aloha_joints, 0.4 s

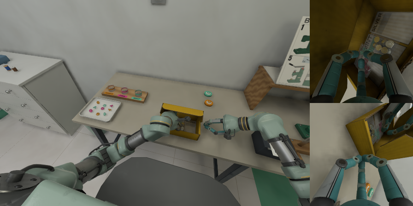R joints 35 36 -31 91 110 -85 14, 540 -142 48, 18 75 -64, 75 32 58, 0, tips 0 -6 147, 7 5 147, -7 5 147. L joints 27 14 -45 118 32 -103 130, 539 37 54, 75 -17 -64, -50 -77 -38, 14, tips 0 15 147, 13 -8 147, -13 -8 147. Torso joints 308. Base. Head 16 45. Camera 103 21 596, 68 20 -71, 28 -96 0
[0.470, 0.237, -0.791, 2.062, 0.557, -1.800, 2.269, 0.10, 0.000, 0.015, 0.147, 0.013, -0.008, 0.147, -0.013, -0.008, 0.147, 0.618, 0.625, -0.539, 1.582, 1.926, -1.491, 0.243, 0.00, 0.000, -0.006, 0.147, 0.007, 0.005, 0.147, -0.007, 0.005, 0.147, 0.308, 0.000, 0.000, 0.000, 0.280, 0.785]

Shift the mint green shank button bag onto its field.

[0.516, 0.212, -0.769, 1.923, 0.641, -1.789, 2.232, 0.10, 0.000, 0.015, 0.147, 0.013, -0.008, 0.147, -0.013, -0.007, 0.147, 0.630, 0.597, -0.561, 1.573, 1.895, -1.481, 0.271, 0.00, 0.000, -0.001, 0.145, 0.003, 0.002, 0.144, -0.002, 0.002, 0.144, 0.309, 0.000, 0.000, 0.000, 0.282, 0.786]
